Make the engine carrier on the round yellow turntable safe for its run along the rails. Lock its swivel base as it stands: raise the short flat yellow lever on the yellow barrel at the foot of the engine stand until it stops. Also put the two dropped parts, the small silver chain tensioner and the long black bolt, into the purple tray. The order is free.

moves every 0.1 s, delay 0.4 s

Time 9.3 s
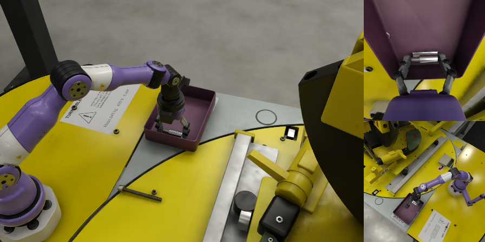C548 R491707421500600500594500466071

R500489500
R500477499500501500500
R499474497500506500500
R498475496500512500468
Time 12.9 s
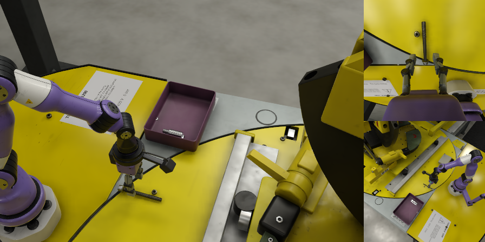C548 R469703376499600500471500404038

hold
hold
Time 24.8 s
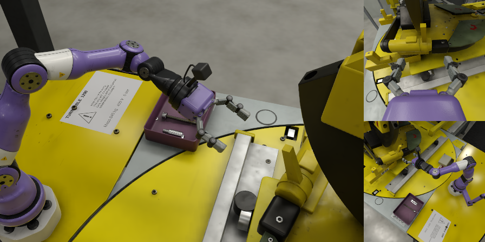C548 R524644367578532447444500417082

hold
hold
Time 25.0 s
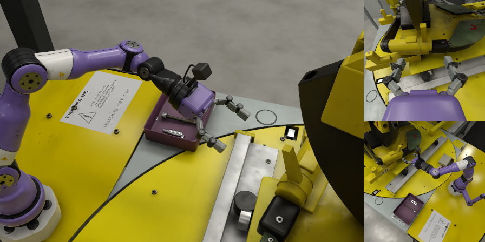C548 R524644367578532447444500417082

hold
hold
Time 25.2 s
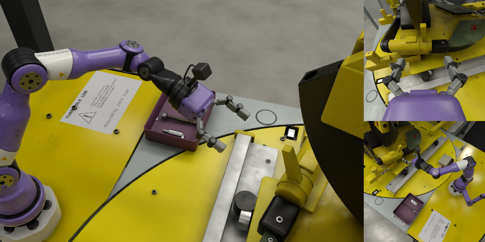C548 R524644367578532447444500417082

done
